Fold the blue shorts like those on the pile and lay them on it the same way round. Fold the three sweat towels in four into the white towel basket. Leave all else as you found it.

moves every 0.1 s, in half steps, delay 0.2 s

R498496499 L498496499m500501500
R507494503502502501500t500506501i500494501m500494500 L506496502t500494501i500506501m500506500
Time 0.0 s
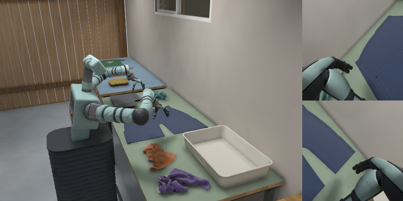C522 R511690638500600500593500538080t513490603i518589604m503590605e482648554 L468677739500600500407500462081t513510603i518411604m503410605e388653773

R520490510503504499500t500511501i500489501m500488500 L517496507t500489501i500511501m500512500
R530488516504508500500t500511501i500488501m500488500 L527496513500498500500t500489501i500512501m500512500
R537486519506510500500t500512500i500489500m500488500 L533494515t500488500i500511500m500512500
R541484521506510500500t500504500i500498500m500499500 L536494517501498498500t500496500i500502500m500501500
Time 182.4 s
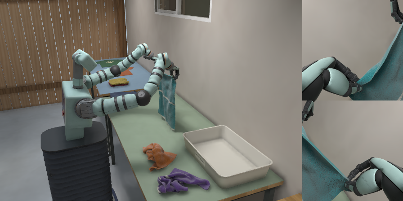C522 R535628653506598521579483559000t515537603i518550604m503538605e484631578 L514628706519598489402517488001t513470605i518457606m503456605e425632724

R456540482497500507500 L455540484497502507500
R454538481497498507500 L454538481497502507500
R456536482497498507500 L454538481497500507500
R456536482497500507500 L453538483497500507500
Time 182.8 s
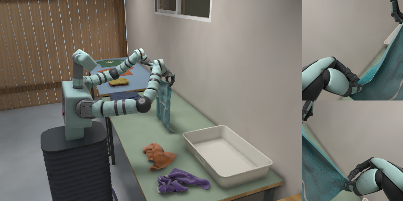C522 R526638649502598519579487559000t515537603i518550604m503538605e484638570 L505637703515598487402513488001t513470605i518458606m503456605e421639731

R451536482498500506500 L453536483500500506500
R451536482498500506500 L451534482498500506500
R452534480497500507500 L450534480497500507500
R454536481497500507500 L454536481497500507500
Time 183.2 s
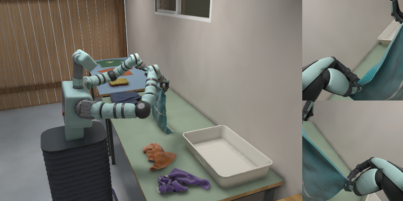C522 R516647645498598518580491560000t515537603i518550604m503538605e484642562 L495646699511598486401509487001t513470605i518458606m503456605e415645737

R456538482498500506500 L455538484497502507500
R457538483498498506500 L457538485498502506500
R458536485497498507500 L460538486498500506500
R460536486497500507500 L461538484498500506500
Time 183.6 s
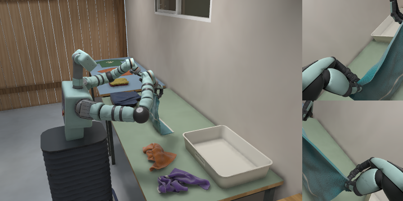C522 R506656641494598516580495560000t515537603i518550604m503538605e482645554 L484655695506598484401504488001t513470605i518458606m503456605e410649742

R463536485498500506500 L463538485498500506500
R465536486498500506500 L465536486498500506500e487524506
R468536487498500506500 L468534489498500506500e488524504
R470534488498500506500 L470532490498500506500e488520504
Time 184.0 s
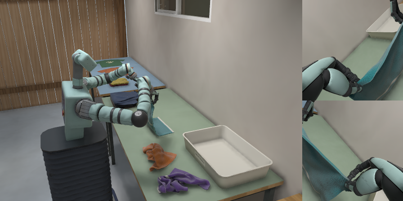C522 R498664638489598514580500560000t515537603i518550604m503537605e480648548 L476665691503598482401501487001t513470605i518458606m503456605e405653745

R471530491 L472530489498500506500
R473528491498500504500e495522491 L474528489
R478526491498500504500 L475526492500500504500
R480522492498500504500 L480522492500500504500
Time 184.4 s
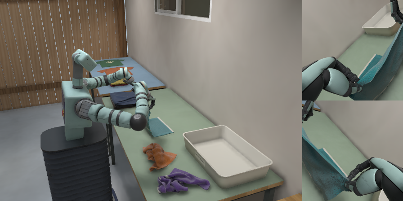C522 R492673635486598513580503560000t515537603i518550604m503537605e479652545 L470672689499598480401497487001t513470605i518458605m503456605e402657746

R481518492498500504500 L483520493498502504500
R489510495 L489510495
hold
hold
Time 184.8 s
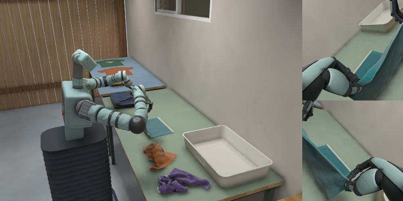C522 R488678634484598512580506560000t515537603i518550604m503537605e478655543 L466678687497598480401494488001t513470605i518458605m503456605e399660747

hold
hold
hold
R500496500 L500498500
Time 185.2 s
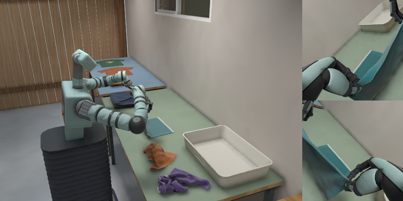C522 R488678634484598512580506560000t515537603i518550604m503537605e478655542 L466678687497598480401494488001t513470605i518458605m503456605e399660747

hold
hold
hold
hold
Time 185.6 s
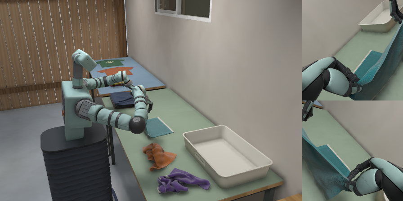C522 R488678634484598512580506560000t515537603i518550604m503537605e478655543 L466678687497598480401494488001t513470605i518458605m503456605e399660747

hold
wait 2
R498498499 L500498500500498500500
R505506504500498500500 L505504504
R513514510497498501500 L511512509501498503500
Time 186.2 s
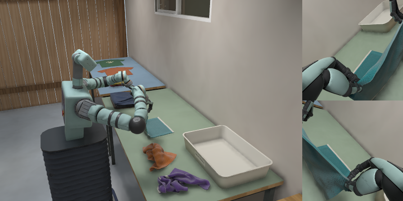C522 R488678634484598512580506560000t515537603i518550604m503537605e478655543 L466678687497598480401494488001t513470605i518458605m503456605e399660747

R518518514497500503500 L517518511500498504500
R520520515497498503500 L518522514500500504500
R524524516497498503500 L519524516500500504500
R527528518496500505500 L521526517500498506500
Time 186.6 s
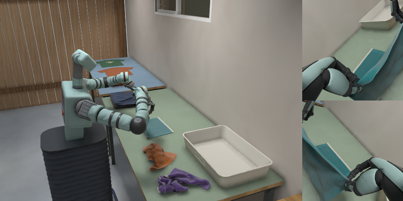C522 R491682636482598510579508560000t515537603i518550604m503537605e478657545 L470682689495598480401492487001t513470605i518458605m503456605e400662746

R527530519496500505500 L524530516500498506500
R529532520496498505500 L527532518500500506500e510528485
R533534520496498505500 L529534520500500506500
R535536521496500505500 L529536520500500504500
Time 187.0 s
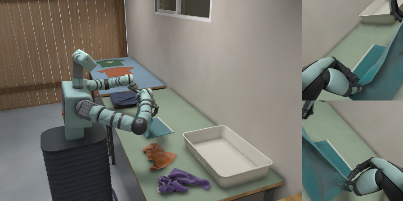C522 R498689640478597507578514561000t515537603i518550604m503537605e479661551 L475689693490597479402487486001t513470605i518458605m503456605e401665745

R534536522497500503500 L529538518500500504500
R534536522497498503500 L532538517498500506500
R535538521494500504500 L532538517498500506500
R536540519494500504500 L531538519500500504500
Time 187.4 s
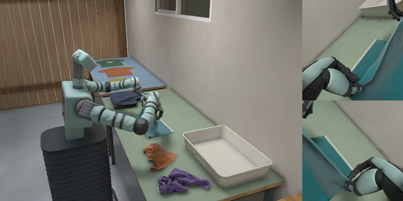C522 R506698646474596503577519561000t515537603i518550604m503537605e480666558 L482698698485597479403482486001t513470605i518458605m503456605e403671741

R535540521497500503500 L531538519500500504500
R533538520497500503500 L532538517500500504500
R534538518495500502500 L530538516500500504500
R534538518495500502500 L530536516500500506500
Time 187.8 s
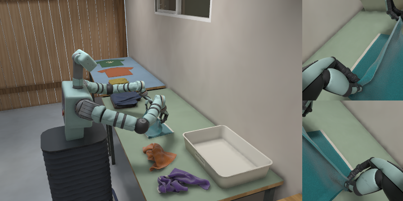C522 R514707650470595499576525560000t516537603i518550604m503535604e481669567 L490707702480595478404477487001t513470605i518458605m503456605e407674737

R534534518497500503500 L529534514498500506500
R532532517497500503500 L529534514498500504500
R528530516497500503500 L527532513501500503500
R527528513497500503500 L523528512500500504500
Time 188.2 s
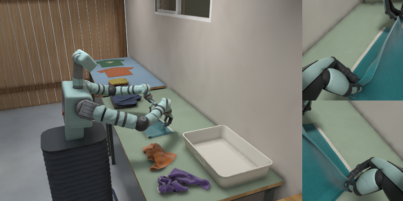C522 R522716654467594495575530560000t516537603i518550604m504535604e480671578 L497716706475594476405472488001t513470605i518458605m503456605e412676731

R525526512497500501500 L521526513498500504500
R521522511497500501500 L520522510499500502500
R518518509497500501500 L519518508499500502500
R512514507497500501500 L515514506499500502500
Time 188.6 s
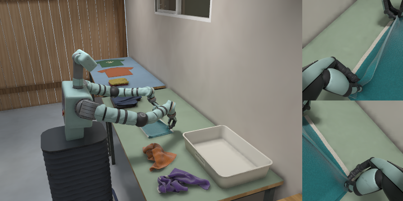C522 R528723658464593492573533559000t516537603i518550604m504535604e479670590 L502723709472593475406469488001t513470605i518458605m503456605e418676725

R506506502 L505506504
hold
L496496498
hold
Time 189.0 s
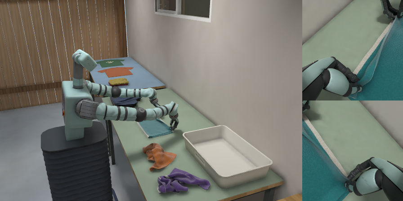C522 R532726659463592491573535559000t516538603i518550604m504535604e476667600 L505726711471592475406467489001t513471605i518458605m503456605e422675720

hold
hold
R493496495
hold
hold
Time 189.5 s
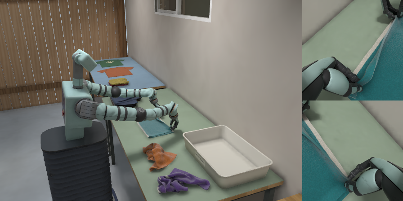C522 R532726659463592491573535559000t516538603i518550604m504535604e476667600 L505726711471592475406468488001t513471605i518458605m503456605e422675720

R493496497
hold
hold
hold
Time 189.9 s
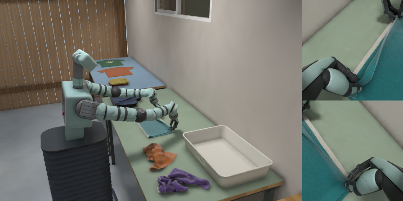C522 R531726659463592491573535559000t516538603i518550604m504535604e476668599 L505726711471592475406468488001t513471605i518458605m503456605e422675720

R496494494t500520489i499489495m501497497 Lt503470486i497518490m501506496
R497496492t498500498i499502500m500514502 L496498498t501491496i499499499m500492500
R499496491t497476502i500518502m499533504 Lt499516500i500477501m500480501
R499496491t497468502i500522502m500537503 Lt499526499i500473500m500472500
Rt497466502i500521501m501526500 Lt500529499i499474499m500475500
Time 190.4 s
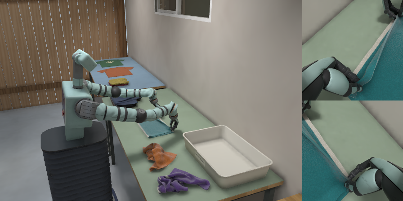C522 R531726659463592491573535559000t516538603i518552604m503536603e477668598 L505727711471592475406468488002t513470605i518457606m504455605e422675720

R495496496t499481500i500511500m501514498 Lt500517499i499483498m500486499
Rt500493499i500503499 Lt500506499i500492499
Rm500502500 Li500497500m500498500
Lt500499500
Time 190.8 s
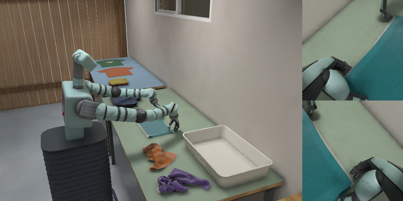C522 R532726658463592491573535559054t513506605i518574606m503572606e477668598 L505727711471592475406468488055t513495604i518429605m504427605e422675720

Lm500498500
hold
R496496498501500498500 L498496499
R504496502503500493500 L507496503503500493500
R514494503505500487500 L517496507506500485500
R519494506508500481500 L520496508508500481500
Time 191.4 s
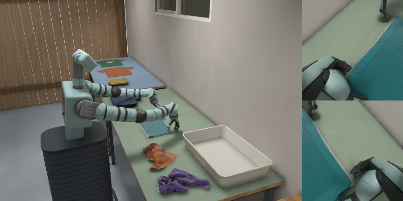C522 R532726658463593491573534559056t513505604i518574605m503574606e477668598 L505727711471592475406468488057t513495604i518426605m504426605e422675720

R522494509510500476500 L520494508509500478500
R522492509511500474500 L523490507511500474500m500501500
R521484506511500474500 L522484509511500472500
R514476503510500476500 L515476506510500476500
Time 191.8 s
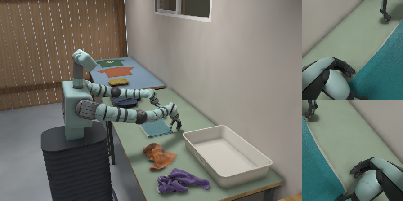C522 R537726660476597497577521560056t513505604i518574605m503574606e477670596 L511726713484597480403481487057t513495604i518426605m504425605e421676721

R504468502508500481500 L506468500507500483500
R500456500504500491500 L500456500502500490500
R498448499 L498446499
R496438498 L496438498
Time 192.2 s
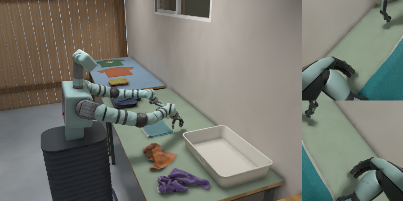C522 R542722662494600503579503561056t513505604i518574605m503574606e478671589 L515722715501599488401499486057t513495604i518426605m504426605e418677724

R494430498 L494432498
R493428497 L494428498
R493428497 L494428498
R494432498 L493434495
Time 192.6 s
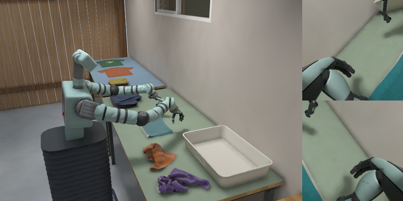C522 R541709662495600504579502561056t513505604i518574605m503574606e480667586 L515709715503599488401501486057t513495604i518426605m504426605e417673727

R494442498 L494442498
R494466498 L496464498
R496486498
hold
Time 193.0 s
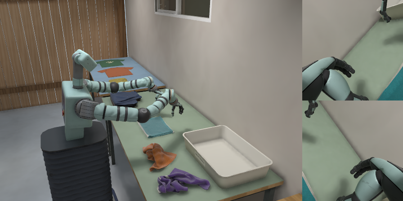C522 R541695661494600504579502561056t513505604i518574605m503574606e482661585 L514695714503599488401501486057t513495604i518426605m504426605e418667729

hold
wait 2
R498496499
hold
hold
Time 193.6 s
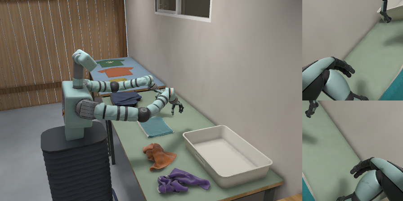C522 R541694661494600504579502561056t513505604i518574605m503574606e482660585 L514694714502599488401501486057t513495604i518426605m504426605e419666729

hold
R498504499 L498502499
R498520499e503526508 L498518499e508522497
R498536499e509552506 L498536499501500503500e510546502
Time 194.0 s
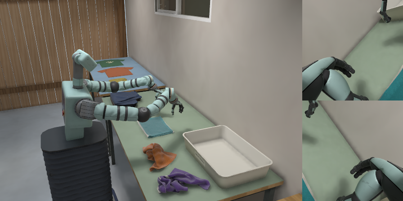C522 R541694661494600504579502561056t513505604i518574605m503574606e482660585 L514694714502599488401501486057t513495604i518426605m504426605e419666729

R500550500499500502500e511570505 L500550500e513560505
R502554501e511572505 L502552501e510564508
R498548499e513566501 L498546499e509560510
R494536498e513558499 L494536498e508554512
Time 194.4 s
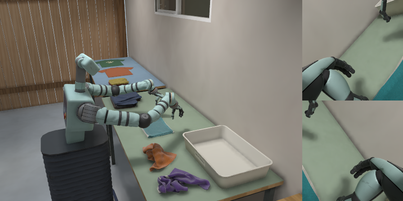C522 R541704662493600503579503561056t513505604i518574605m503574606e484670585 L515704714501599488401499486057t513495604i518426605m504426605e420675730

R494528498e515554500 L494528498e510548513
R497528497e515554500 L497528497e512548513
R496524498e517552500 L498524499e512546513
R496510498501500498500e517542500 L498512499e511536515
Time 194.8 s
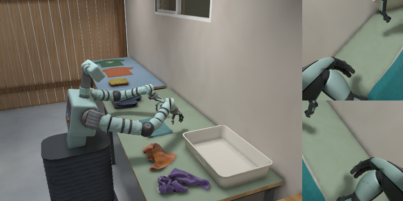C522 R541714661494600503579503561056t513505604i518574605m503574606e487684584 L514714714501599488401500486057t513495604i518426605m504426605e421688734

R496494498e510518502 L496494498501500498500
hold
hold
hold
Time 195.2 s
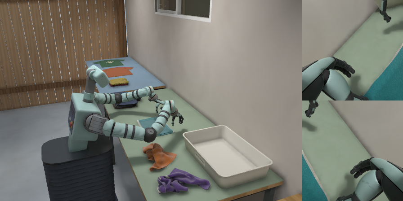C522 R541716662495600504579502561056t513505604i518574605m503574606e490693583 L515716714502599488401501486057t513495604i518426605m504426605e422695737

hold
R489498489500492500500 L502500486500506500500t500501500m500499500
R476490479499486497500 L501496472503514499500
R467486474499482497500 L501492461504518500500
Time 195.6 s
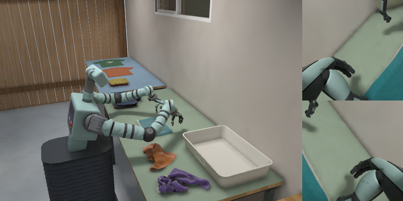C522 R540716661494600504579502562056t513505604i518574605m503574606e490693583 L514716714502599488401500487057t513495604i518426605m504426605e422695737

R464486472499480497500 L502492458504520500500
R462490472498478499500 L503494456504522500500
R459492473498476499500 L504496452504524500500
R455492473499474497500 L506496448507526499500
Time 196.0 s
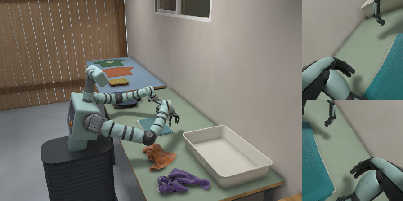C522 R534713655497600502569501572056t513505604i518574605m503574606e490694575 L515715706501600491400501501058t513496604i518426605m504425605e425694735

R453492472499472497500 L507496445507528499500
R452494474498470499500 L508496443506530500500
R451496476498470499500 L511496442504530500500
R451498478501470498500 L513498442504530500500
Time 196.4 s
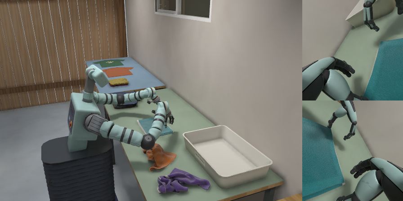C522 R524712649499600501553500585056t513505604i518574605m503574606e489695566 L517715694500600496403501522058t513496604i518426605m504425605e429694730

R450500480503470499500 L513498442504530500500
R451504482503470499500 L513502442504530502500
R451508487504470500500e485524483 L514506443503530503500
R455512488504470502500e484528487 L515508446503530503500
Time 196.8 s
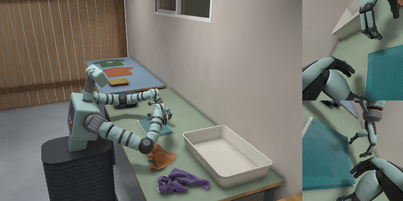C522 R514712644501600502532498595056t513505604i518574605m503574606e486697558 L521715681499600500410499545058t513496604i518426605m504425605e436692721

R456516491504472502500 L515512448503528503500
R457518495504474500500 L514514450504526502500
R458520496504474500500 L513514451502526501500
R462520498504476502500 L512514455501524503500
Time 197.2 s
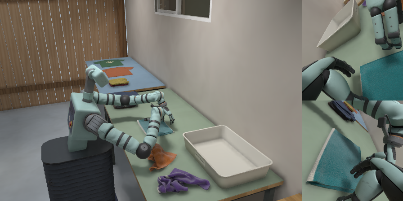C522 R504716642500600505510495599056t513505604i518574605m503574606e483702554 L525718669496600503423495563058t513496604i518426605m504425605e442689709

R466520499502480501500 L511514461501520503500
R471518501503482499500 L510512465502518501500
R475514503502484501500 L505510472502516501500
R484506502502492501500 L500506485
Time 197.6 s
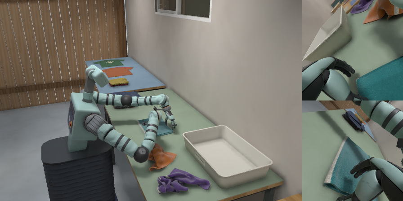C522 R496721641499600508493492599056t513505604i518574605m503574606e480707552 L529722660494600505435492576058t513496604i518426605m504425605e447683695

L494500498503502499500
hold
hold
hold
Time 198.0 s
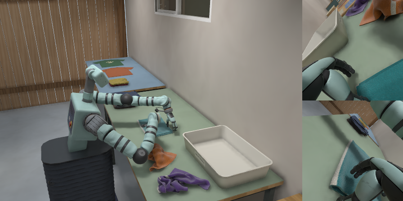C522 R494723641499600509488491599056t513505604i518574605m503574606e478709551 L530723656495600507440491580058t513496604i518426605m504425605e448676684

hold
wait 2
R498498504
hold
R497496501
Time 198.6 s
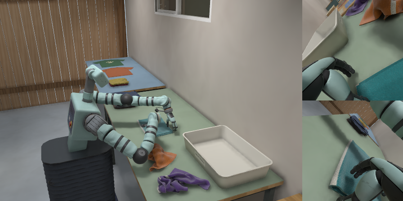C522 R494723641499600509488491599056t513505604i518574605m503574606e478709551 L530723656495600507440491580058t513496604i518426605m504425605e448677684

hold
hold
Re510480491
Re519450480
Re521436476
